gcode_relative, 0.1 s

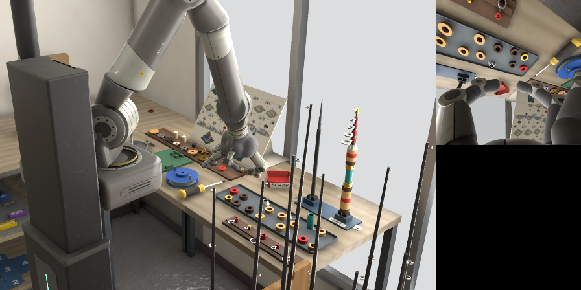R 487 -76 143, 36 17 -92, -30 95 6, 31, tips 0 -29 158, 30 125 157, 0 26 160, -30 125 157. Base. Camera -603 -1043 856, 65 65 -39, 71 -70 1

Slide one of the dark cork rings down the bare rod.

G91 G1 X0.7 Y-6.2 Z-11.9 A0.5 B-1.0 C0.6 S31.5
